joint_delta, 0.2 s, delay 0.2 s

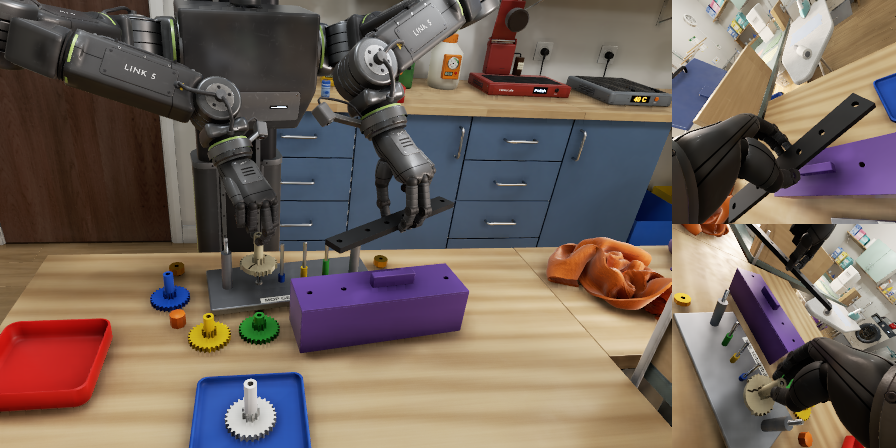R joints 107 37 -115 126 53 -58 80, 462 -54 103, 0 0 -100, 92 39 0, 7, tips 13 29 104, 20 48 105, 5 50 105, -8 34 53, -17 33 48. L joints 121 24 -123 99 76 -70 99, 581 113 177, 0 0 -100, -92 -39 0, 23, tips 12 -22 104, 20 -57 105, 5 -57 105, -9 -36 47, -18 -35 43. Torso joints 714. Base. Camera 1121 -181 481, -83 32 -47, 32 94 7

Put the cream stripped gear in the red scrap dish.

R615517549494678480414493t501509497i499494498m499495498r500500497l500500497 L500500500500501500499485t501483495i500509498m499509497r500500500l500500500 B500500500
